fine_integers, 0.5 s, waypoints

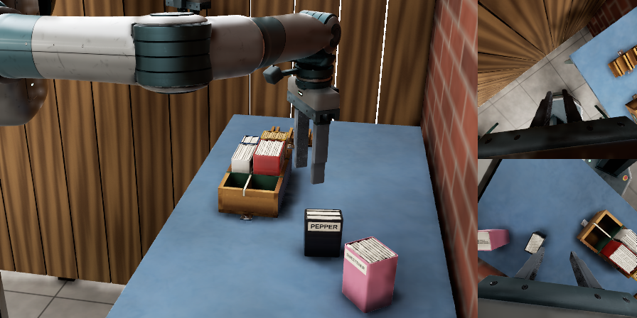R 665 -244 140, 0 0 -100, -23 97 0, 66. L 449 451 208, 0 0 -100, 72 -69 0, 26. Base. Camera 443 -1302 627, 8 91 -40, 100 -8 0
66468,-24402,14006,3656,-31191,-38,6562,44939,45098,20799,28851,12378,-32,2618,0,0,0

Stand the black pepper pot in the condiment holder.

68146,-31577,11228,-1977,-31365,47,6561,44946,45068,20810,28861,12382,-32,2618,-5,1,3
